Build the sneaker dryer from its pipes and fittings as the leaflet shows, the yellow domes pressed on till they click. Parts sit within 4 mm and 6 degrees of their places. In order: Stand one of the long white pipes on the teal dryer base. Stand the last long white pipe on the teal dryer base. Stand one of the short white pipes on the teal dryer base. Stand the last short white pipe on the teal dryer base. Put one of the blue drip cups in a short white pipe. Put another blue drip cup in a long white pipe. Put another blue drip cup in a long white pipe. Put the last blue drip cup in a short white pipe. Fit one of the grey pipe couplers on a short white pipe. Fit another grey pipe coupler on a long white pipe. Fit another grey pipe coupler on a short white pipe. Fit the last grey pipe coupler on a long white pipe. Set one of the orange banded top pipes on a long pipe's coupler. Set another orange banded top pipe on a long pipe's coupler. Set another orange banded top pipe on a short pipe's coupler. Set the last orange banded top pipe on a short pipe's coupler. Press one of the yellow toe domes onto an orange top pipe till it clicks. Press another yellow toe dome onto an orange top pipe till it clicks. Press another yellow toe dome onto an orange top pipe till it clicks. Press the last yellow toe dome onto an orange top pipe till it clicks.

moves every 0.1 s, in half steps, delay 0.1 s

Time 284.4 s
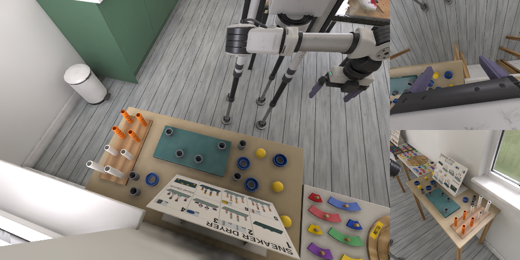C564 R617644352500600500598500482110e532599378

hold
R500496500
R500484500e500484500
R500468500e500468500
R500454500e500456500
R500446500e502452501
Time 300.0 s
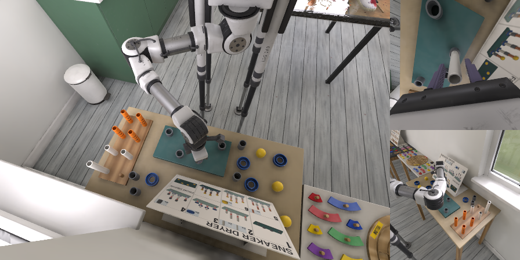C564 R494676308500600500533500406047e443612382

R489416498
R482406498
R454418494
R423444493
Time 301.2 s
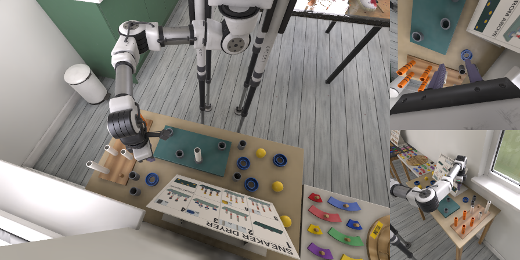C564 R449656303501600500533500406047e441604393

R388508489
R389506487
R386508488
R386508488
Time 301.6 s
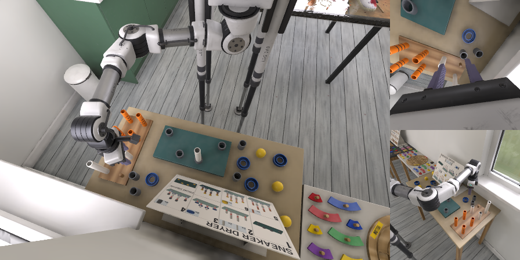C564 R423657300501600500533500406047e442605388

R386508488
R389506487
R392506486
R399506486
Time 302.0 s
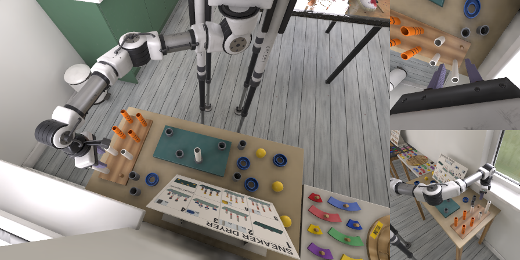C564 R401659298501600500533500406047e444606377

R419506488
R445504493
R472502496
hold
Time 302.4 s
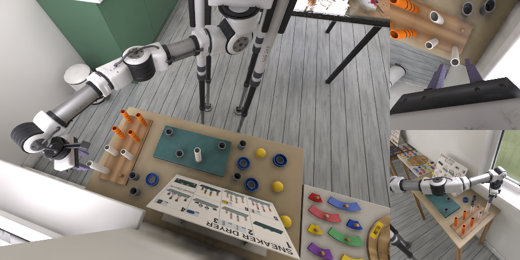C564 R389660296501600500533499406047e450607363

hold
hold
hold
R498518499
R498540499
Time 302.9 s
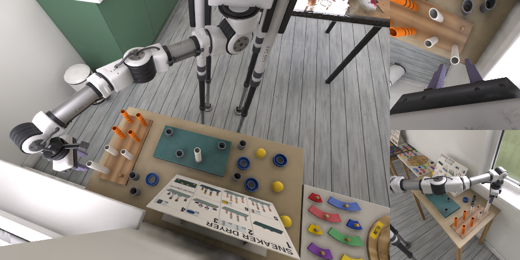C564 R388660296500600500533500406047e450607362

R499560497
R499564497
R500556500
R498544499499500502479
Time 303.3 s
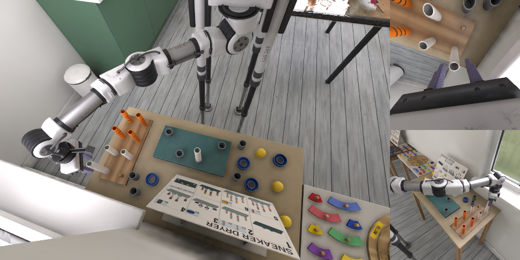C564 R388672296501600500533500406047e450613362

R500534500
R500526500
R500514500
hold
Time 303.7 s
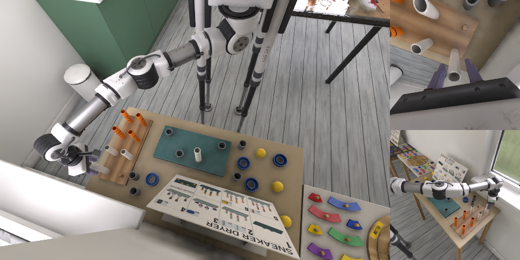C564 R388678296500600499533499406036e449616363

hold
R500500500500500500484
hold
hold
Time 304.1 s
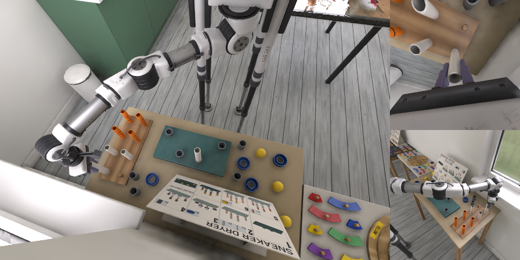C564 R388678296500600499533499406025e449616363

hold
R500472500
R504444501
R523418505
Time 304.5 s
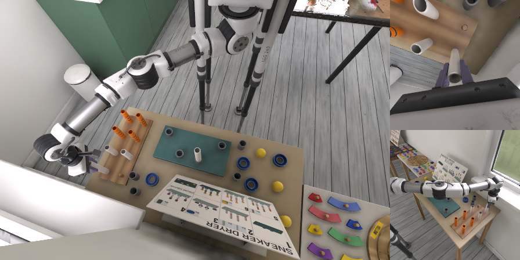C564 R388675296500600500533500406024e449615363

R547414509
R568414516
R582422518e478466574
R591430522
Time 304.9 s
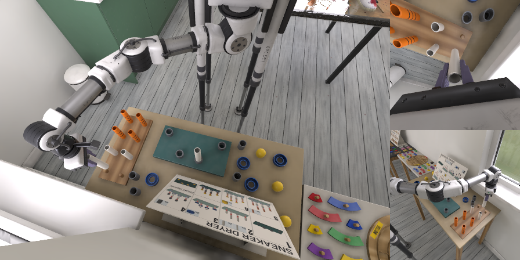C564 R400656298499600499533500406024e444605378

R596440522
R604462523
R610486522
R613508524
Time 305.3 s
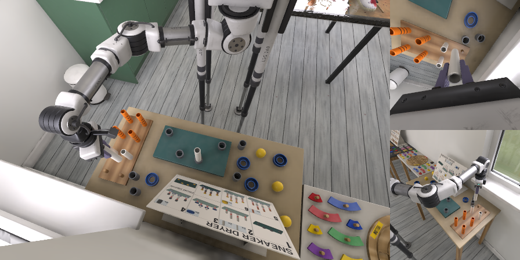C564 R418648302499600499533500406024e442601388

R613520524
R613524524
R613526524
R613524524
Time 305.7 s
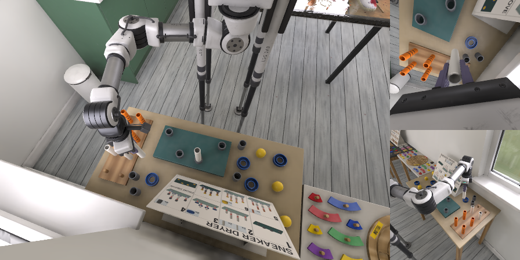C564 R440652308499600500533500406024e441602397

R612526523
R610524522
R604524520e498516499
R583518516
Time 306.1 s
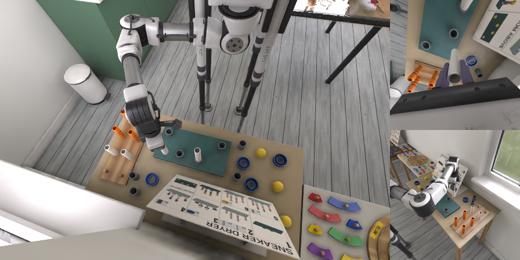C564 R462656312499600500533500406024e441603400

R557512511
R529506507
hold
hold
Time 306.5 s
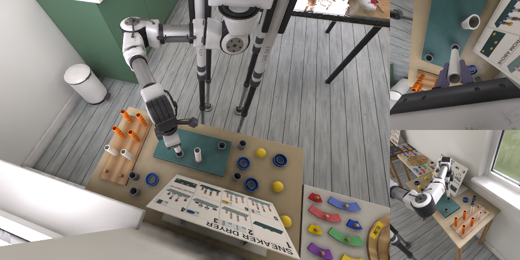C564 R473659315499600500533500406024e441605400

hold
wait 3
R501516498
R499530497
R499540497
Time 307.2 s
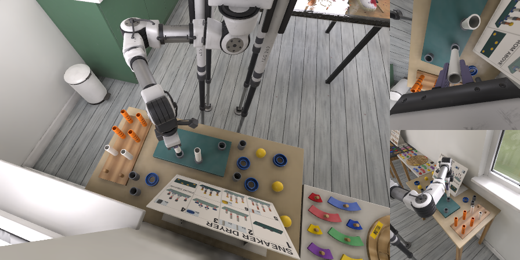C564 R473661315500600500533500406024e441606399

R499538497
R500534500
R500526500
R500524500
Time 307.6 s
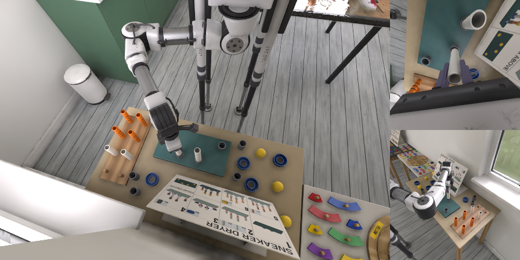C564 R472668314500600500533500406024e441609399

R500524500
R500524500
R500524500
R500524500
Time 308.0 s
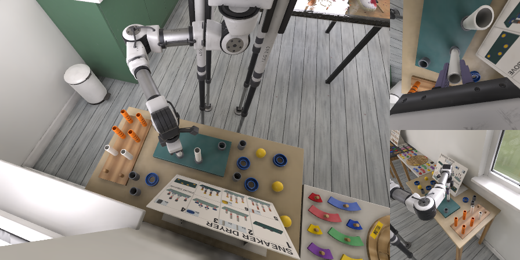C564 R472673314500600500533500406024e440612399

R500522500
R500514500
hold
hold
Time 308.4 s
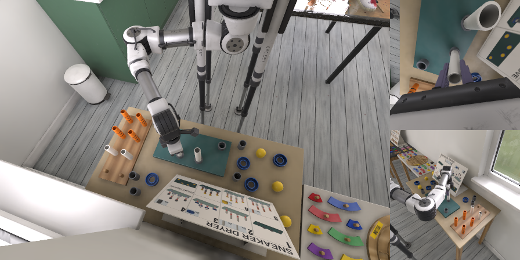C564 R472676314500600500533500406024e441613399

R500504500500500500523
R500502500
R500500500
hold
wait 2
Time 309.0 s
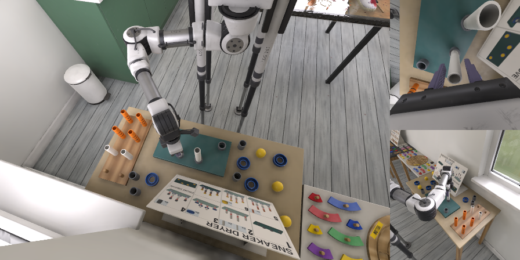C564 R472676314500600500533500406047e440613399

hold
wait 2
R498474499
R496444499
R490412501
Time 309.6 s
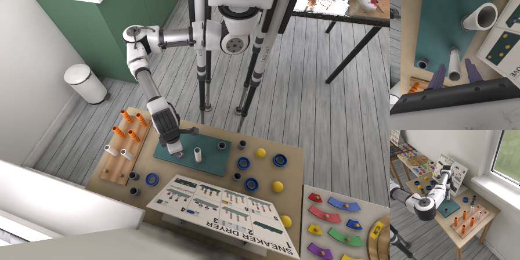C564 R472673314500600500533500406047e440612399

R481402500
R453422498
R423458497e501490517
R400500499
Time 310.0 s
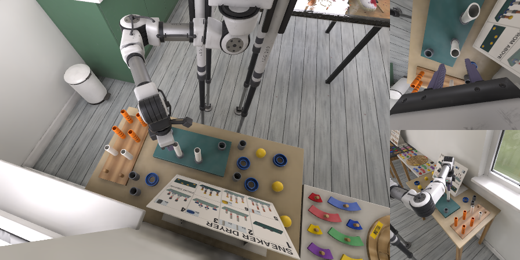C564 R463655314500600500533500406047e441603402

R393528499
R391542498
R391544498
R391544498
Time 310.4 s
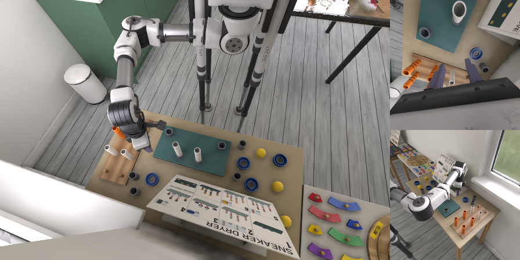C564 R445661313500600500533500406047e441607404

R393544499
R394544497
R401542497
R423532497
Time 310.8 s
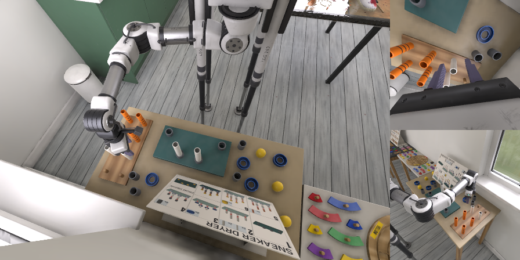C564 R423670313501600500533500406047e440611402

R446522498
R472512499
hold
hold
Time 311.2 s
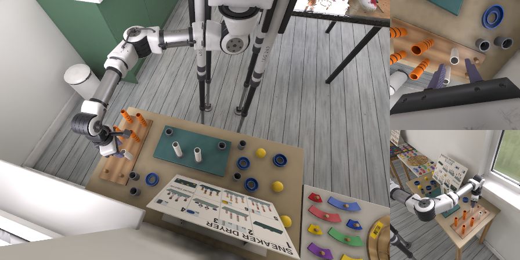C564 R413674313500600500533500406047e440613399

R500500500
hold
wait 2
R500518500
R500538500
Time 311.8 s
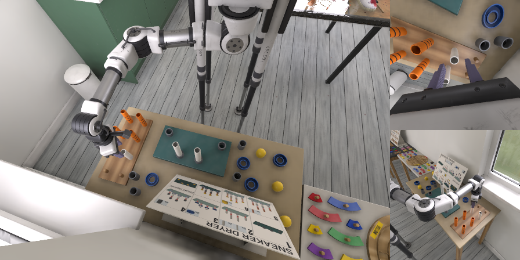C564 R413674312500600500533500406047e440613399

R499556502
R499562502
R499556502
R499544502500500500479
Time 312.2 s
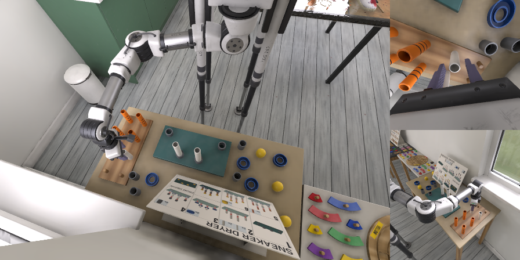C564 R413686313500600500533500406047e441619399

R500532500
R500524500
R500514500
hold
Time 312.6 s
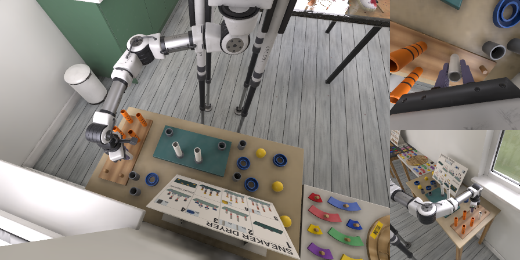C564 R413691313500600500533500406026e441622399

hold
R500500500500500500484
hold
hold
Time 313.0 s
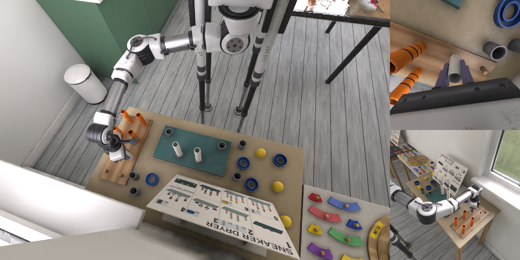C564 R413691313500600500533500406024e441622399

hold
R500474500
R503446502e499482509
R522422514e498470525
R545416527
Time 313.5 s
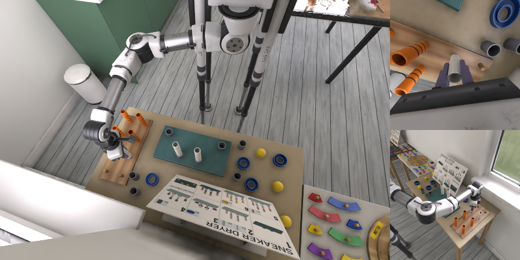C564 R414685313500600500533500406024e441620399

R562422541
R576438548
R586464554
R595488560
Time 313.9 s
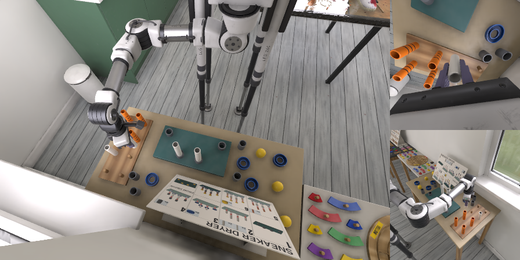C564 R429670323499600499533500406024e441612413

R598502562
R599508560
R596510558
R589510554
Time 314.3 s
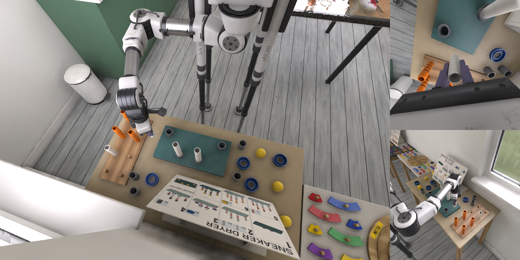C564 R446670334499600499533500406024e443612423

R571508544
R551508531
R525504516
R508502505
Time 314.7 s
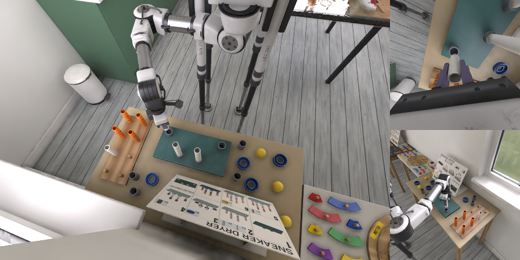C564 R459672342499600500533500406024e445613431

hold
hold
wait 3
R500514500
R498530499
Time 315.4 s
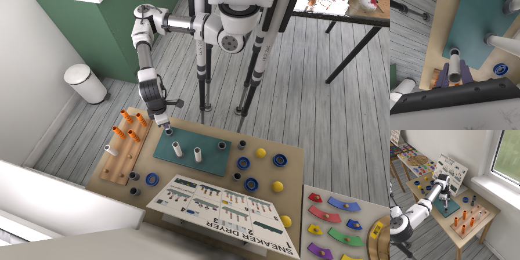C564 R459673342500600500533500406024e445613432

R498540499
R498540499
R500534500
R500526500
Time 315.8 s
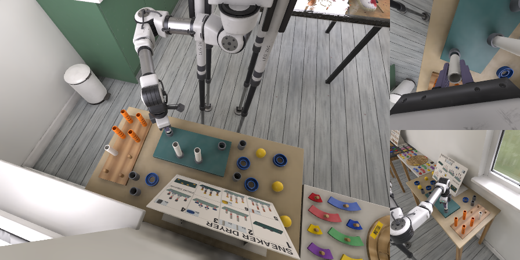C564 R459681342500600500533500406024e446617431

R500524500
R500524500
R500524500
R500524500
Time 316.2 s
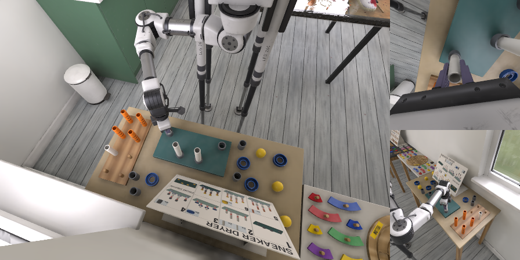C564 R459686342500600500533500406024e446619431

R500524500
R500522500
R500514500
hold
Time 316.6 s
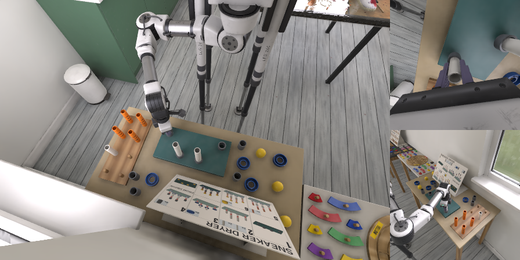C564 R459689342500600500533500406024e446621431

hold
R500504500500500500523
R500502500
hold
hold
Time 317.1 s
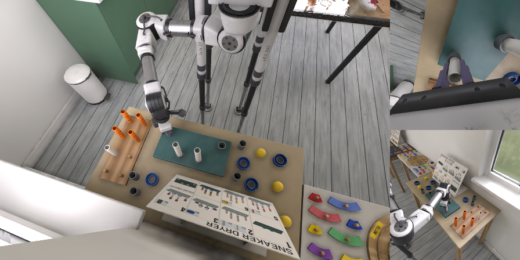C564 R459689342500600500533500406031e446620431

R500500500
R500498500
hold
hold
R498474499e499492504
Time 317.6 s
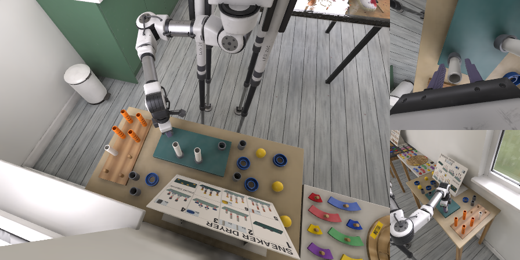C564 R459689342500600500533500406047e446620431

R494446498500502500500e499480502
R489416495500504500500e497462498
R481404492500508500500e496454495
R456414483500518500500
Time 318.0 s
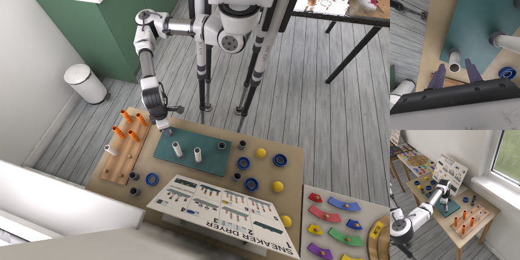C564 R458680341500600500532500405047e445617431

R428438474500528500500
R408466469501534498500
R402482464500538500500
R397492464500540500500
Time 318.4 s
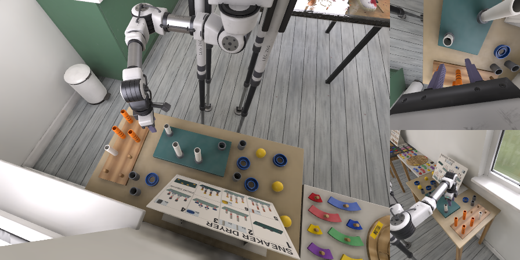C564 R445666337500600500516500401047e444610427

R397494464499540502500
R397496464499538502500
R398500462501538503500
R400510463502540501500
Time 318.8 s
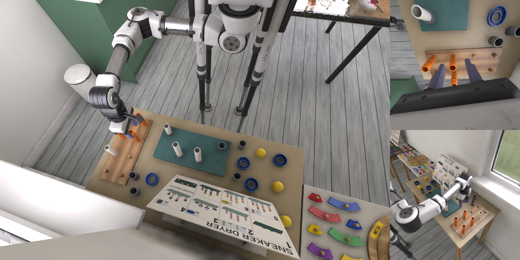C564 R425664329500600500488500401047e442608418

R400522463500540500500
R402536467499538502500
R410542470499534502500
R430538476501526503500
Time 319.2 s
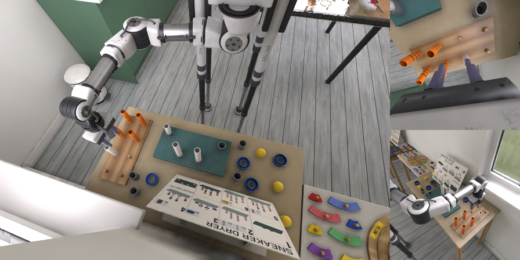C564 R405668322501600500462500408047e440610405

R452528483501518503500
R475516491
R491506496499504502500
hold
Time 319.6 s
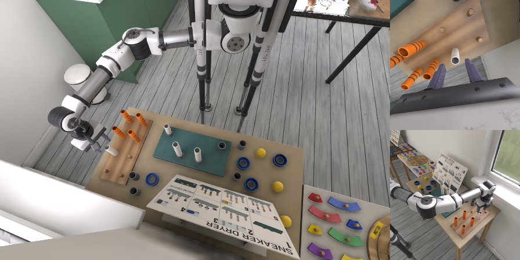C564 R394674318501600500449500414047e441613395

R500500500
hold
hold
hold
R500528500
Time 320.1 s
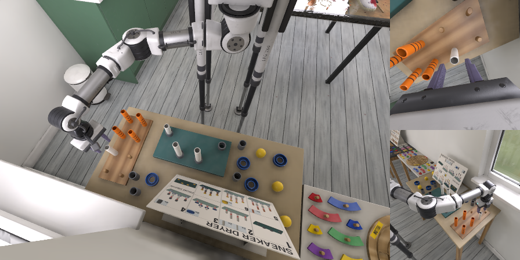C564 R394674318500600500449500414047e441613395

R502554501
R502574501
R502570501500500500479
R502556501
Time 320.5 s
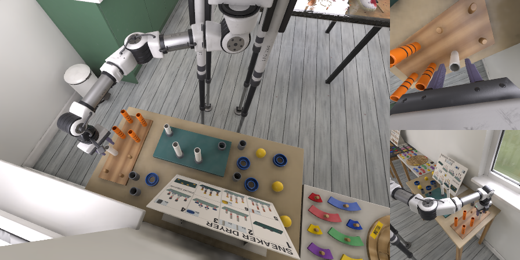C564 R394686318500600500449500414047e441619395

R500538500
R500518500
R500508500
hold
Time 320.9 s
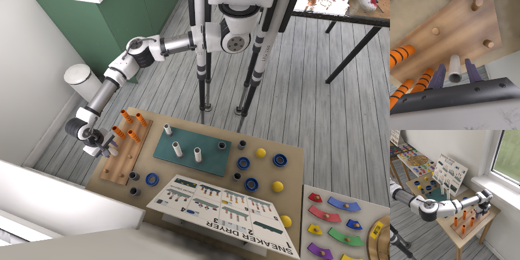C564 R394691318500600500449500414047e441621395

hold
R500498500500500500474
hold
hold
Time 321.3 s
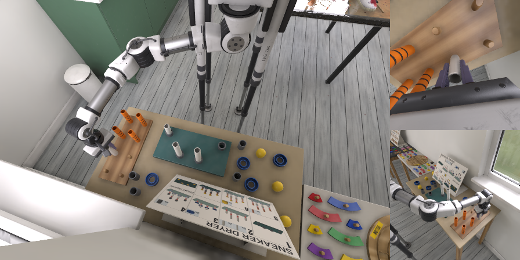C564 R394691318500600500449500414024e441621395

R500500500
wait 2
R500474500
R506446499
R533426500500508500500e497468529
R567428503500516500500e495472540
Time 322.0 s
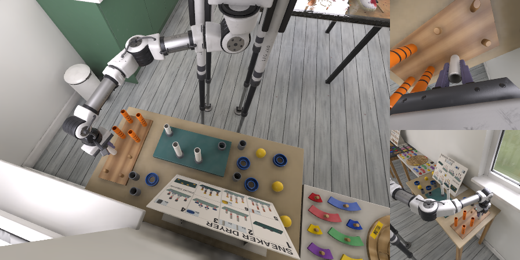C564 R394686318500600500449500414024e441619395

R592436503500522500500
R600442504500524500500
R606446503501524498500
R606446503499524497500
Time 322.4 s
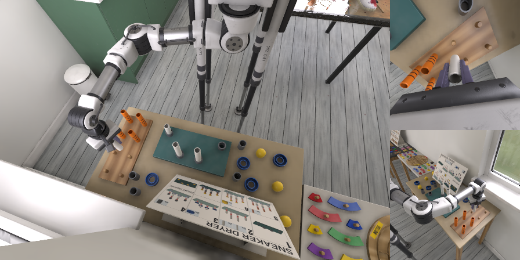C564 R413671319499600500436499423024e441611406

R606448503499524497500
R606446503501526498500
R605446504501526498500
R606448503501526498500
